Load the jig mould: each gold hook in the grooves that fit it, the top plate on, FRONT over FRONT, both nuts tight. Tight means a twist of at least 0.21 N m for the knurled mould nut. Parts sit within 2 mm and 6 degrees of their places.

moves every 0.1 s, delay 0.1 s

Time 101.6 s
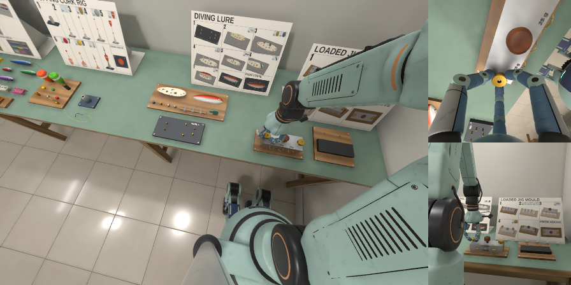C569 R557633313500600500458500409024t500480647i516510646m481511646e555503258

R501501500500552500500
R501501500500554499500
R500500500500554499500
R500500500500554500500
R501501500500554500500i495498498m505494497
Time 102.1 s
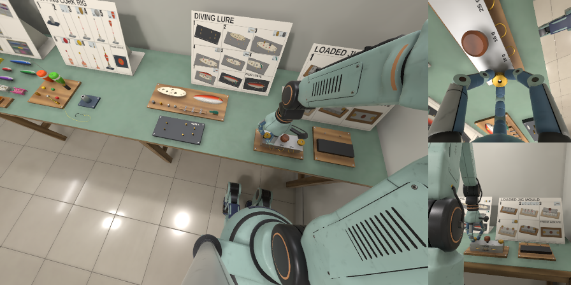C569 R557633313500600500401500483024t500481647i517509646m482512646e555503258

R501501501500554499500
R501500501500554499500
R501500501500554500500
R501500501500554500500
R501500500500554499500
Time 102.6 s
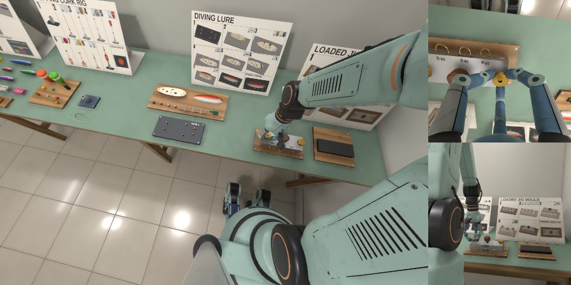C569 R557633313500600500426500567024t500481646i518510646m483512646e555503258

R501500500500554499500
R501500500500554499500i492499498
R502500500500554500500
R502500500501553500500
R502500500500554499500m503494498
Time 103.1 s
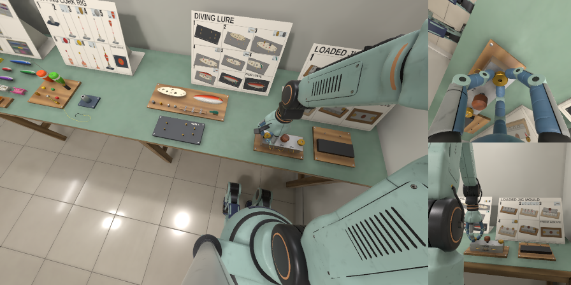C569 R557633313500600500518500598024t500481647i518509647m483511646e555503258

R501500500500554499500
R501500500500553499500
R501500499500553500500
R501500499500554500500
R501500499500554499500
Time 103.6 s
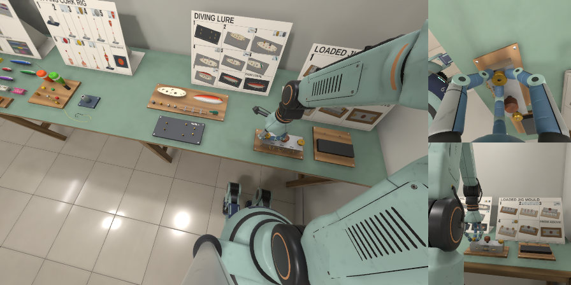C569 R556633313500600500593500537024t500480647i517509647m483509646e555503258

R501500499500554499500t500505498i493500498m503496499
R501500499500554499500
R501500499500554500500
R501501499500553500500t500504498i496500498m503498498
R501500499500554499500t500501499i499499499m501499499
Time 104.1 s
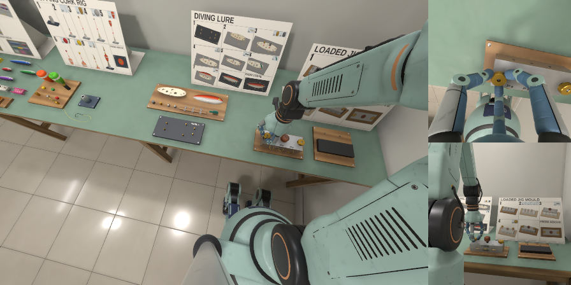C569 R557633313500600500581500441024t500479647i516510647m482509646e555503258

R500500500500550499500t500499500i502500500m499501500
R500500500500531500500t500497500i504501500m498502500
R500500500500512500500t500495500i505503500m496502500
Ri505503500m495503500
Rt500498500m498502501
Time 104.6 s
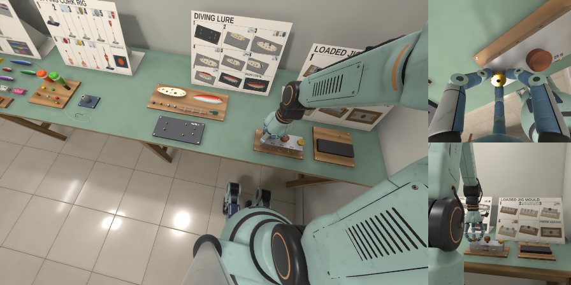C569 R557633313500600500524500403030t500476647i519511646m480511646e555503258

R500500500500496500500
R500500500500477500500m501500500
R500499501500456500500
R500499501500447500500
R500500500500446501500
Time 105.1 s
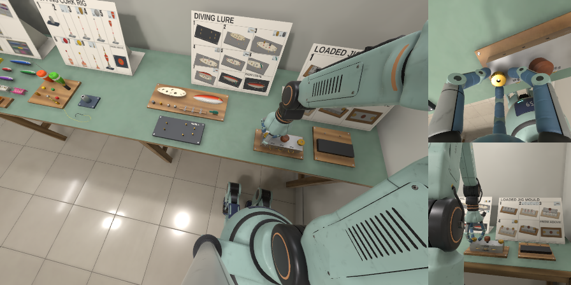C569 R557633313500600500555500416036t500474647i522513646m478513647e555503258

R500500500499445501500
R500500500500445500500
R500500500500446500500
R500500500500446501500
R500500500500445501500
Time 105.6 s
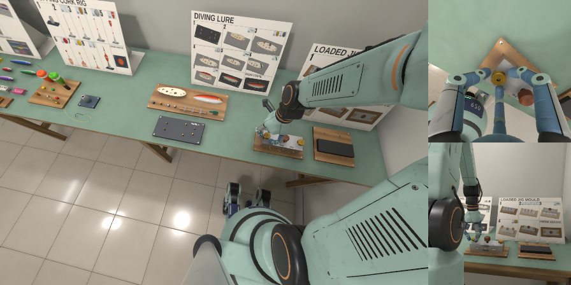C569 R557633313500600500600500504036t500474647i522513646m478512646e555503258

R500500500500446500500
R500500500500445500500
R500500500500446500500
R500500500500446500500
R500500500499445501500
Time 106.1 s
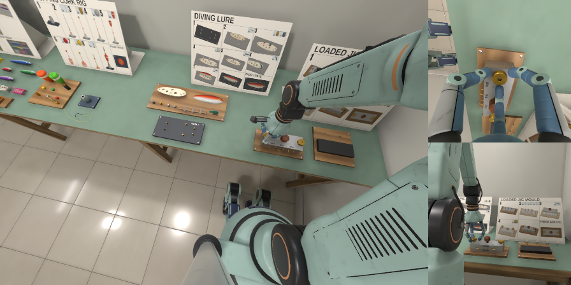C569 R557633313500600500549500587036t500474647i522513646m478512646e555503258

R500500500499445501500
R500500500500445500500
R500500500500445500500
R500500500500446500500
R500500500500445500500
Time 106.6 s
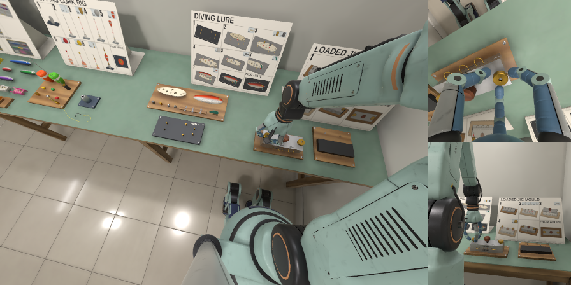C569 R557633313500600500450500587036t500474647i522513646m478512646e555503258

R500500500500446501500
R500500500500446501500
R500500500500446500500
R500500500500446500500
R500500500500446500500
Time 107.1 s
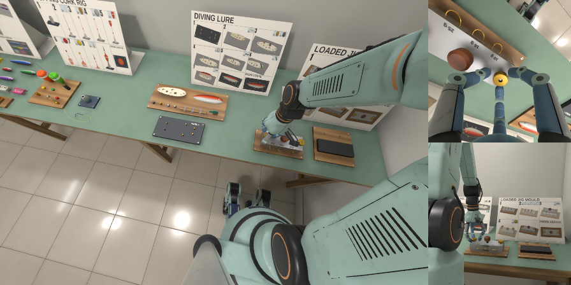C569 R557633313500600500400500502036t500474647i522513646m478512646e555503258

R500500500500446500500
R500500500500445500500t500506499i496498500m504498500
R500500500500445500500
R500500500500449501500t500506500i496498500m504498500
R500500500500468501500t500504500i496498500m502499500
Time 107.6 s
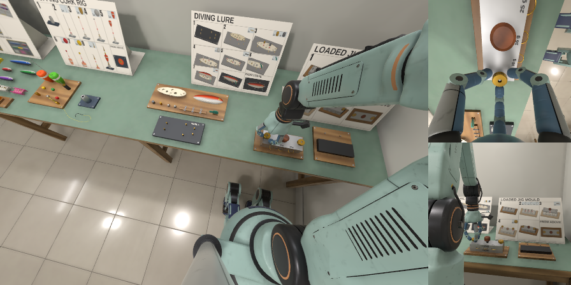C569 R557633313500600500454500411028t500479646i520511646m480511647e555503258

R500500500500489500500t500503500i496498500m500501500
Rt500509495i488493494m514493493
Rt500516492i481489488m523488487
R500500500500504500500t500518490i478487485m525486485
R500499500500523500500
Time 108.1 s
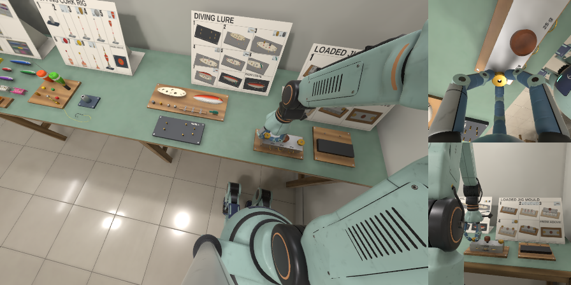C569 R557633313500600500471500404022t500482646i516509646m482510646e555503258

R500499500500543500500t500519490i478488485m525486484
R500499500500553499500t500520489i475487483m526483482
R500499500500554499500t500523487i471486480m528481479
R500499500500555500500t500525484i468484476m531479475
R500499500500555500500t500527484i467484475m532478474
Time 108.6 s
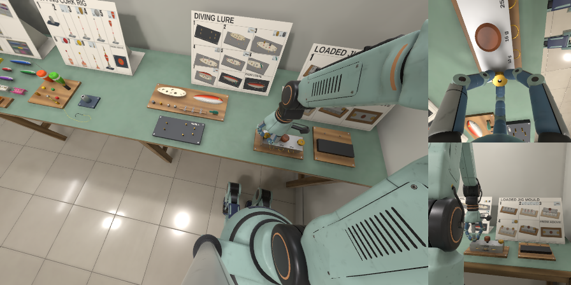C569 R557633313500600500415500448021t500482645i516508645m484511646e555503258

R500499500500555499500t500526484
R500499500500555499500
R500499501500554500500m531477474
R501499501500555500500
R501499501500555499500
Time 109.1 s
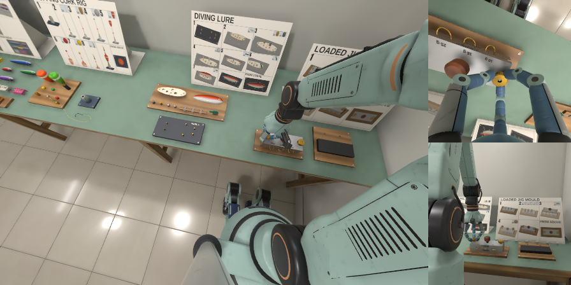C569 R556633313500600500411500546021t500482645i516508645m484511645e555503258

R501499501500554499500i466485474
R501499501500554500500
R501499500500554500500
R501499500500555499500
R501499500500554499500m530476474
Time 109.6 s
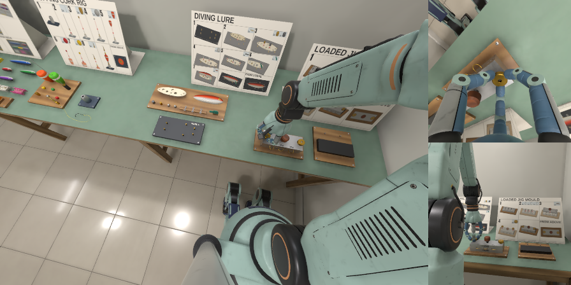C569 R556633313500600500494500600021t500482645i517508645m484511645e555503258

R502499500500554500500
R502499500500555500500
R502499500500555499500
R501499499500554499500i466486475
R501499499500554500500
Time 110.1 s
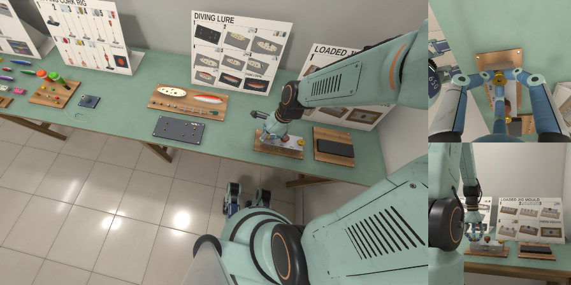C569 R556633313500600500583500556021t500482645i516508645m484510645e555503258

R501499499500554500500
R501499499500555499500
R501499499500555499500
R501499498500554499500
R500499498500554500500t500521488i474488483m525482482
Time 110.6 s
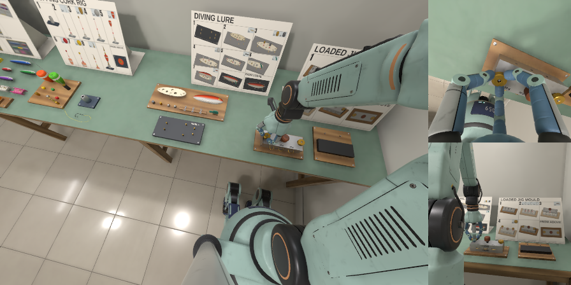C569 R556633314500600500591500459021t500482645i515509645m483509646e555503258

R500499499500555500500t500508497i490496496m509493496
R500499499500551499500t500499500i501500500m499500500
R500499499500531499500t500497500i503502500m498501500
R500500499500511500500t500497499i503502499m497502499
hold
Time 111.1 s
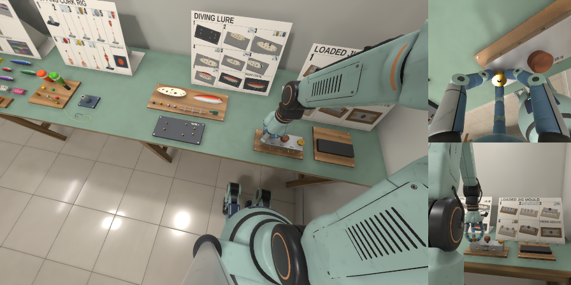C569 R557633313500600500527500404026t500479646i518509646m481511646e555503258

R500500500t500499500i501501500
R500500500500496500500i501501500m499500500
R500500500500478500500t500498501i502502501m499501501
R500500500500457500500t500498501i503502501m499501501
R499500500500447500500t500498501m499501501
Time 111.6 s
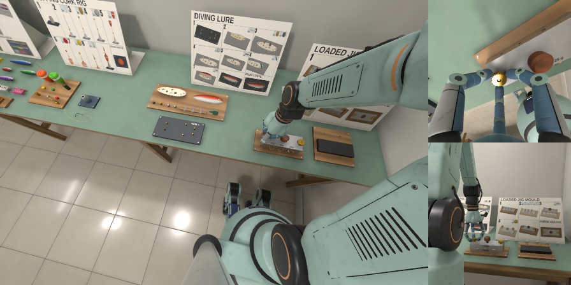C569 R557633313500600500546500411032t500476646i520511645m479512646e555503258

R500500500500446500500t500498501i502501501
R500500500500446501500
R500500500499446501500t500499500
R500500500500445500500
R500500500500445500500
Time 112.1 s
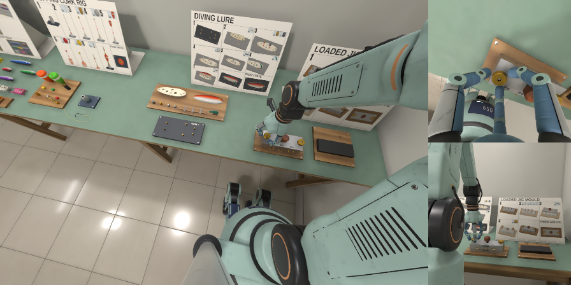C569 R556633313500600500598500483035t500474647i522513646m478513647e555503258

R500500500500446501500
R500500500500446501500
R500500500500446500500
R500500500500446500500
R500500500500445500500
